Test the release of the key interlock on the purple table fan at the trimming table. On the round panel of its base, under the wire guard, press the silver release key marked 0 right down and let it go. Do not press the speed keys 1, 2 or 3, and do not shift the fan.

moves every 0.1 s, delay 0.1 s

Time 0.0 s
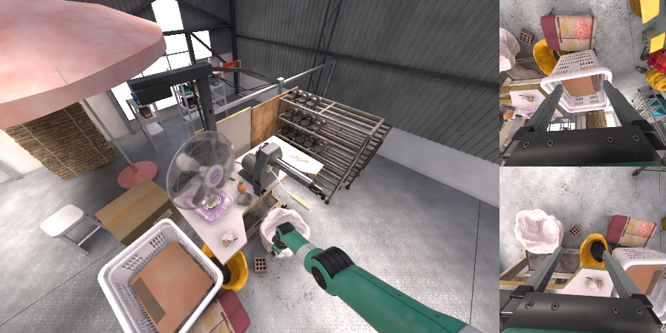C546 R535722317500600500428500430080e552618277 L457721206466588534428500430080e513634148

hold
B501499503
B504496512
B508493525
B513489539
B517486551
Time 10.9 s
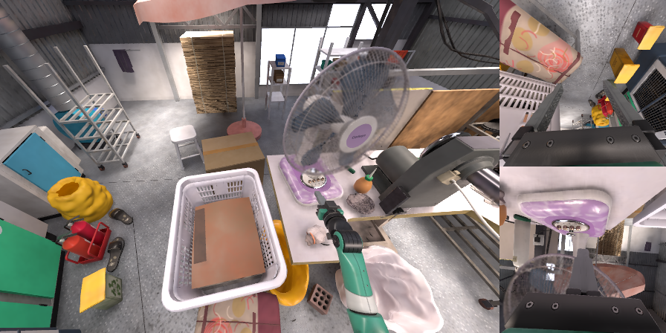C546 R574652361501537593400500502000e571636242 L457721206466588535428500430080e514634148

R510524552495502500500
R509522553495502500500
R507519553494501499500
R505514547494501499500
R504510538495501500500
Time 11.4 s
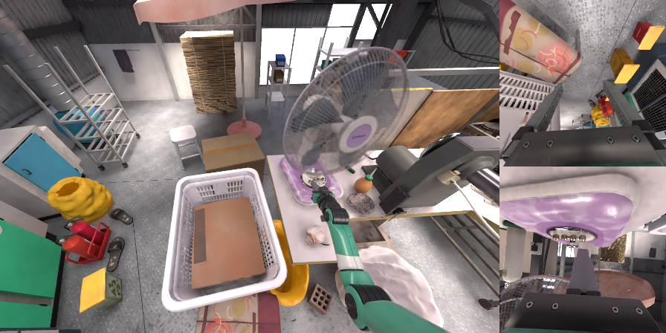C546 R578661382503543590400500504000e573628265 L457721206467588535428500430080e514634148

R502505524497501500500
hold
hold
hold
hold
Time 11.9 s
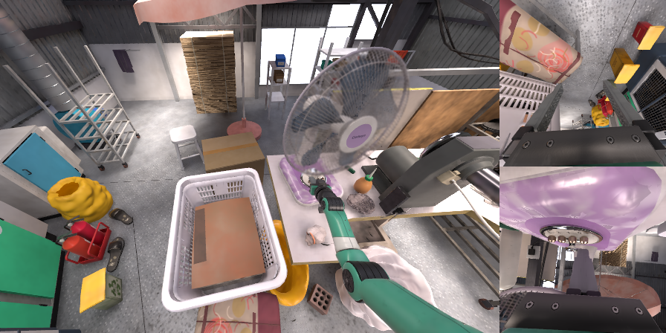C546 R578662388504545589400500504000e573624272 L457721206466588534428500430080e513634148

hold
R500504500
R500507499
R500510499
R500510499
R500509500
R500508500
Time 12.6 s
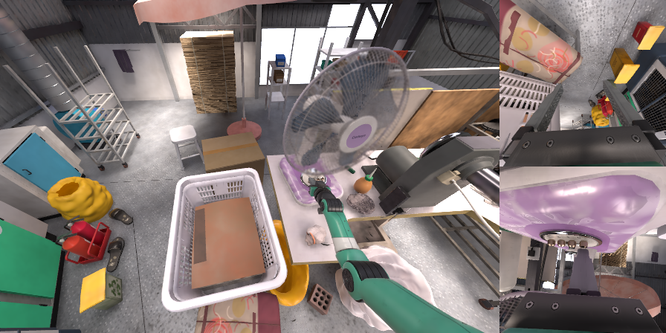C546 R578665388504545589400500504000e573624273 L457721206466588534428500430080e513634148

R500508500
R500508499
hold
hold
hold
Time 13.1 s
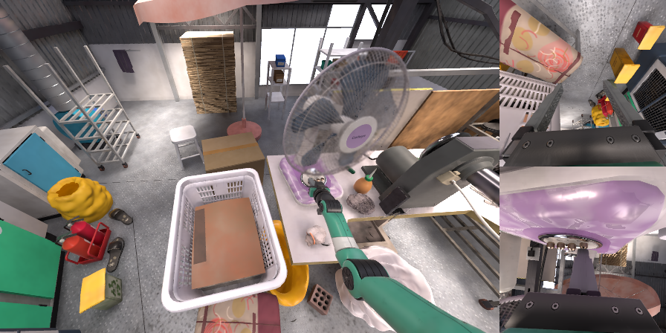C546 R578666388504544590400500504000e573624273 L457721206466588535428500430080e513634147

R500501497
R500496496
R500491495
R500488495
hold
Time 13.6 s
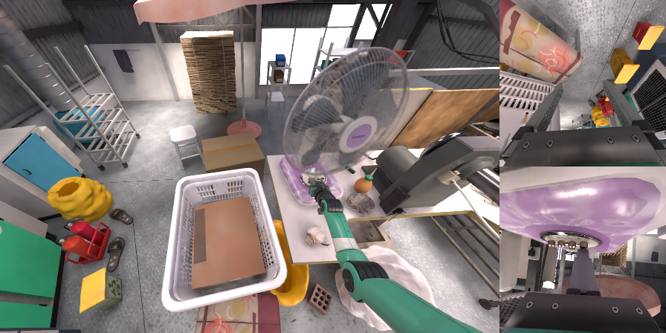C546 R578664387504545589400500504000e573625272 L457721206466588534428500430080e513634148

R500494498
hold
hold
hold
hold
R499496489501500500540
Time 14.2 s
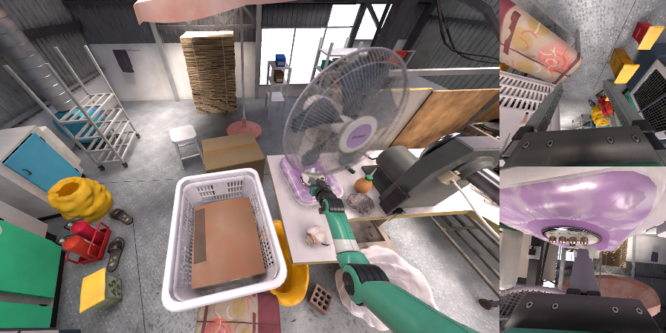C546 R578662387504545589400500504000e573625271 L457721206466588534428500430080e513634148

R498492477503500500540
R498488462504500500540
R498485453505500500540
R498481448505500500540
R498479447505500500535
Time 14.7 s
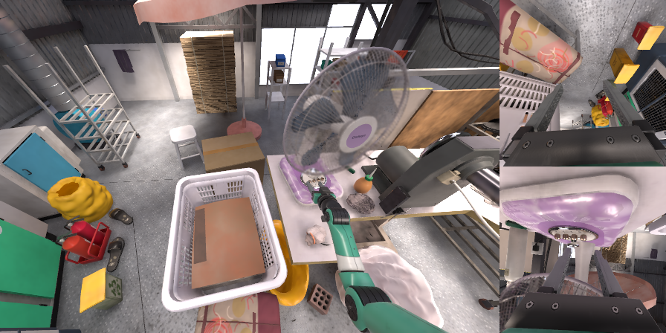C546 R577657372504541591400500505060e572633255 L457721205466588534428500430080e513634148

R497478446505500500500
R497479448505500500500
R497481454505500500500
R498485463
R499490477
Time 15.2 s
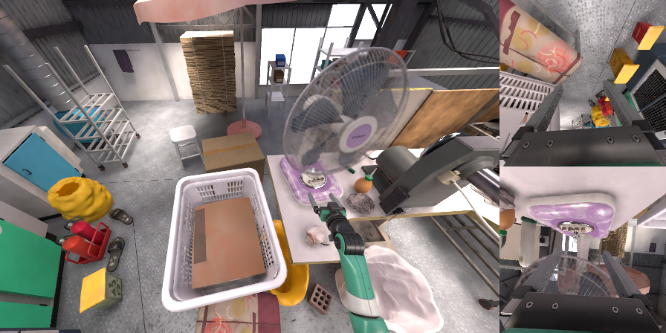C546 R576649352504535593400500505080e571636234 L457721205466588534428500430080e513634148

hold
hold
hold
hold
hold
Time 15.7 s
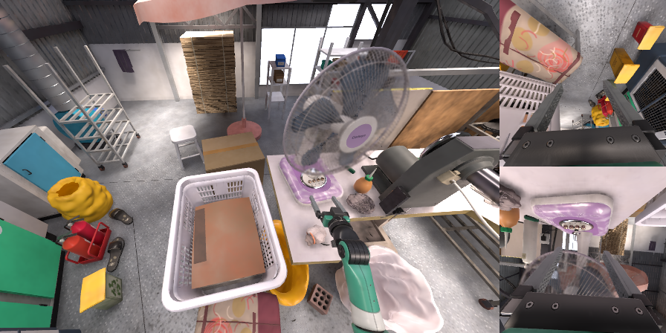C546 R576648349504535594400500505080e571636231 L457721206466588534428500430080e513634148

hold
hold
hold
hold
hold
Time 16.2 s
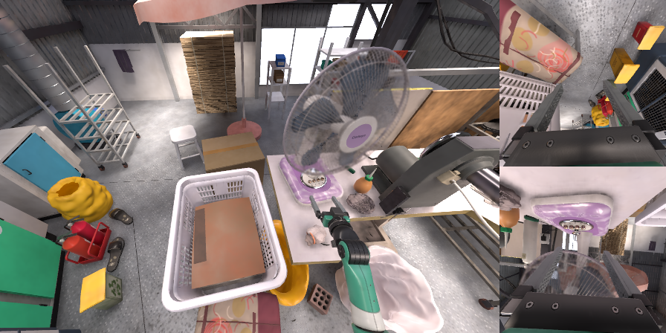C546 R576648350504535594400500505080e571636231 L457721205466588534428500430080e513634148

done
